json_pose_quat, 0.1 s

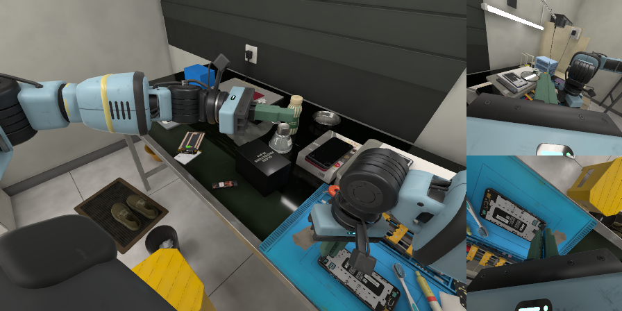R 482 -1 72, 0 1 -100, -53 85 1, 7. L 564 161 288, 34 -94 0, -94 -34 0, 0. Base. Camera 201 46 507, 63 41 -66, 55 -84 0
{"right": {"position": [0.482, -0.001, 0.072], "rotation": [0.001, -0.274, 0.962, 0.005], "gripper": 0.007}, "left": {"position": [0.564, 0.161, 0.288], "rotation": [0.408, 0.579, -0.403, 0.579], "gripper": 0.000}, "base": [0.000, 0.000, 0.000]}

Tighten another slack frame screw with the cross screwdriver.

{"right": {"position": [0.481, 0.001, 0.069], "rotation": [-0.002, -0.029, 1.000, 0.008], "gripper": 0.005}}
